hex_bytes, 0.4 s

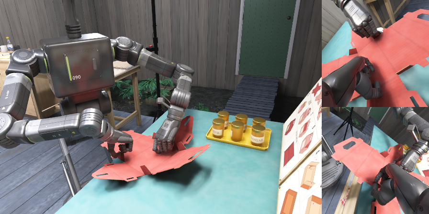R -178 536 771, 1 100 0, 69 -1 73, 0, tips 18 39 106, 19 51 108, 7 44 67, -10 40 59, -21 40 54. L -8 554 825, 8 99 8, 69 -11 71, 18, tips 17 -23 106, 17 -70 107, 7 -43 74, -10 -40 66, -21 -39 59. Base. Camera 554, -2 40 92, 100 5 0

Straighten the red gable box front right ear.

7AE8017C2800800800FF48008008008008008008018087D580180B7EB7FA8107E2800800800800800800BD2800800800800800800800800800800800800800800800800800800
